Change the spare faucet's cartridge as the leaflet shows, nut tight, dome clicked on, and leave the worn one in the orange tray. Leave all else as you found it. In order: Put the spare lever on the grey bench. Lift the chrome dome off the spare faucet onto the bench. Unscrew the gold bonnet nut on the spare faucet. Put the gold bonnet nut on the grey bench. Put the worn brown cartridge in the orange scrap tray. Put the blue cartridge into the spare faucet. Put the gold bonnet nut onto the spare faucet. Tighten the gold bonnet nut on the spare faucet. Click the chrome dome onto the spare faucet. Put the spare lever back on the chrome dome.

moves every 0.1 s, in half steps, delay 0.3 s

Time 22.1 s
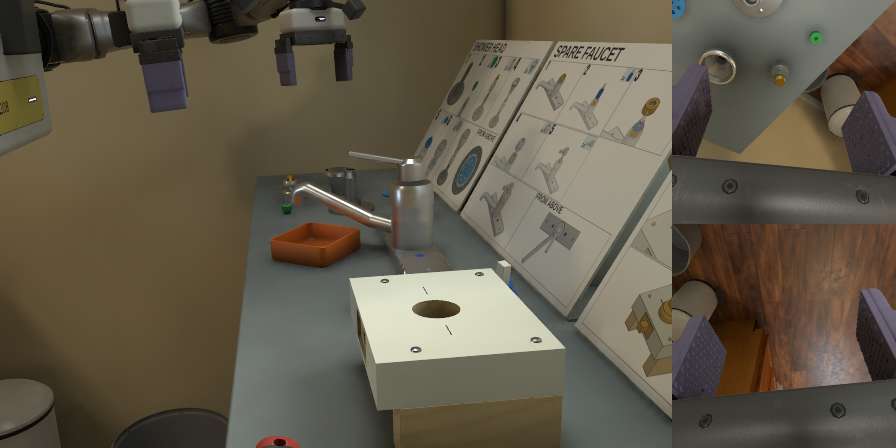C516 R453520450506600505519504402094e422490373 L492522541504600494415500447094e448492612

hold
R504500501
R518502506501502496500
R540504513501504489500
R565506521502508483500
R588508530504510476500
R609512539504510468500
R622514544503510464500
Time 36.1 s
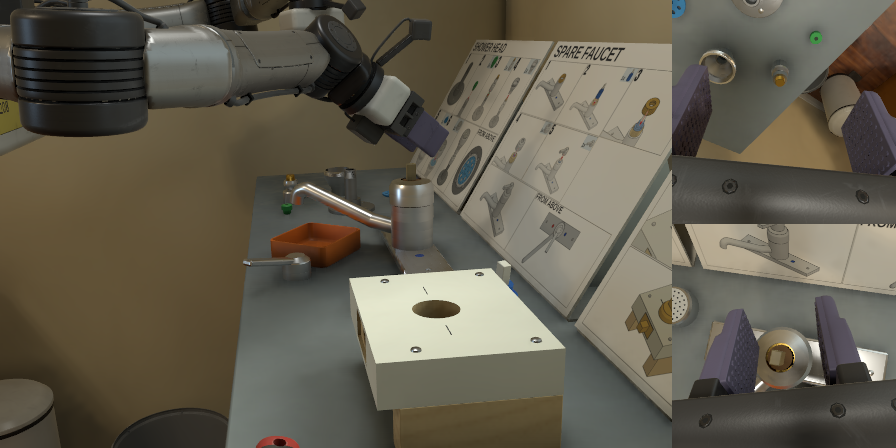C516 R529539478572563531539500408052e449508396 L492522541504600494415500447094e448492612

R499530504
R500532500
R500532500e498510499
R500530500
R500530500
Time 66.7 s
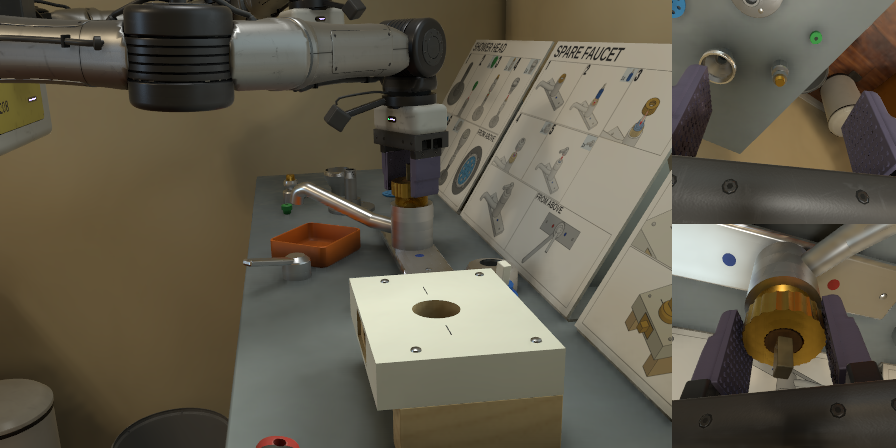C516 R523555478500600500447500585050e464507422 L492522541504600494415500447094e448492612

R500464500
R502450500
R500446498
R495442495500508500500
R486450487500518500500
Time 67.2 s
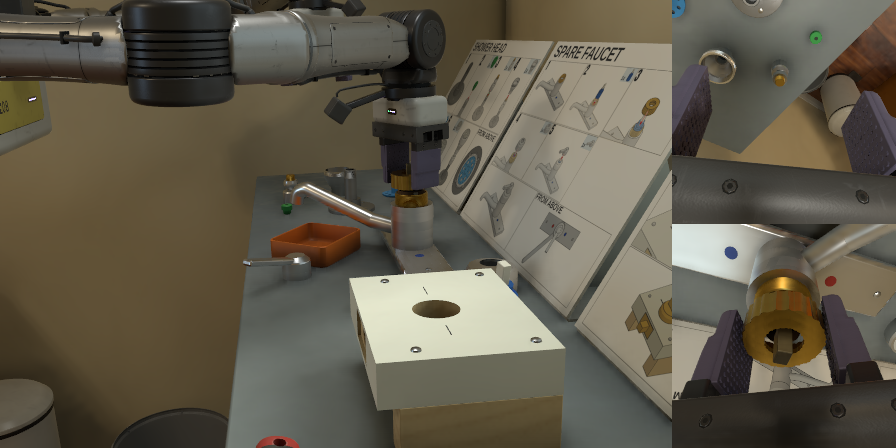C516 R523550478500600500447500585050e464504422 L492522541504600494415500447094e448492612

R468488469500542500500
R451530452500566500500e471510433
R443562446500574502500
R444574448500572502500
R454584456500562500500
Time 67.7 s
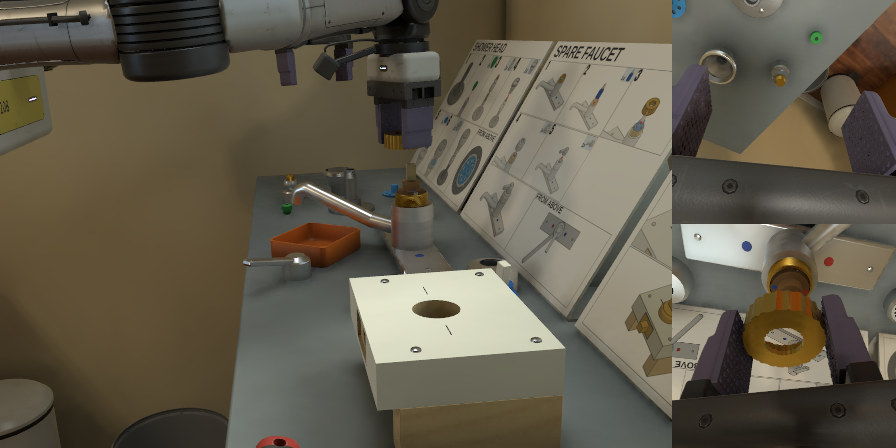C516 R520539474501600500462501592050e462499417 L492522541504600494415500447094e448492612

R465588466500550500500
R476582479500532500500
R487568489500518500500
R495556495
R500546498
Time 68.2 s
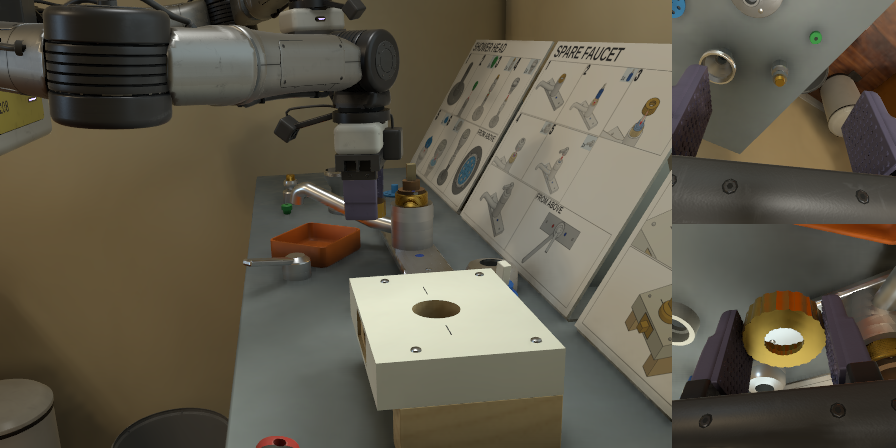C516 R506562461500600499524501597050e452511400 L492522541504600494415500447094e448492612

R500532500
R500518500
R500508500
hold
hold
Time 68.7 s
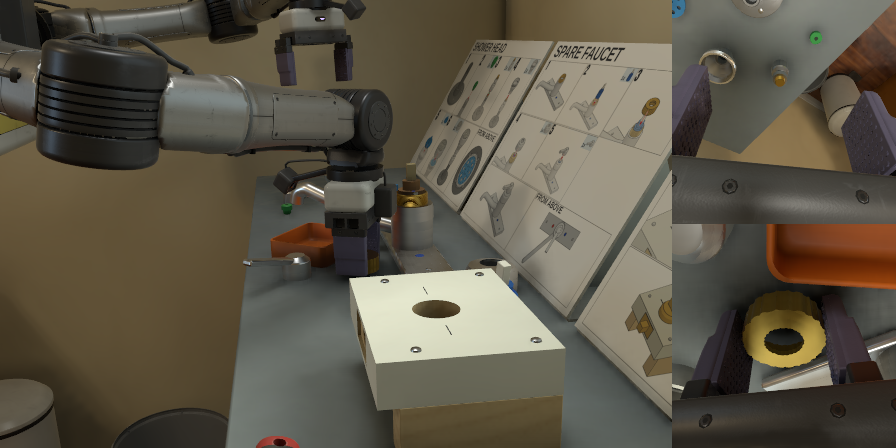C516 R504575460500600499529501596050e451516400 L492522541504600494415500447094e448492612

R500502500500502500518
hold
hold
hold
hold
hold
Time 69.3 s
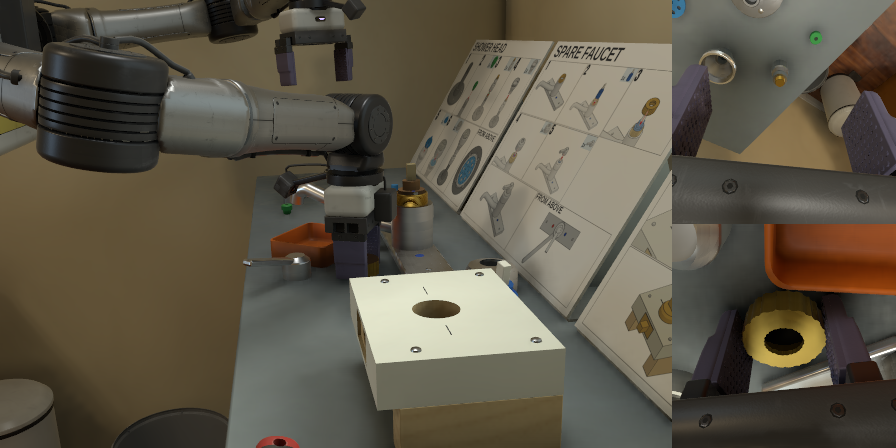C516 R504576460500600499530501595052e451516400 L492522541504600494415500447094e448492612

R500490500
R500474500
R502450501501504498500
R505428503501512496500
R510418508502532491462
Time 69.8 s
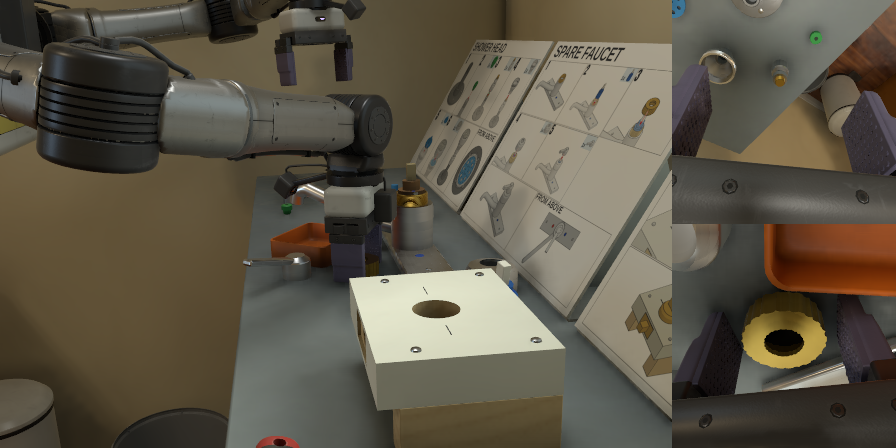C516 R504575460500600499530501595068e451516400 L492522541504600494415500447094e448492612

R518422514506562484500e504464499
R523438519511582479500
R526458520515590476500
R526474522518592475500
R526480522523592476500
